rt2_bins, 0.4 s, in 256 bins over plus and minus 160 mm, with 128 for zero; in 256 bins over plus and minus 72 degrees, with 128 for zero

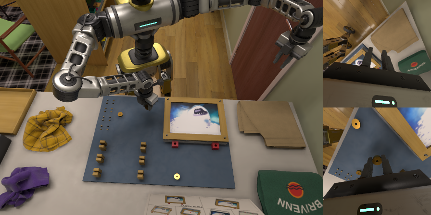R 294 -91 910, 0 0 -100, 88 47 0, 25. L 432 479 1129, 0 0 -100, 98 20 0, 26. Base. Camera 786 -208 1726, -48 19 -86, 37 93 0

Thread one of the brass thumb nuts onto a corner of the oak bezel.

0 174 139 136 128 128 191 255 128 128 128 128 128 128 194 128 128 128
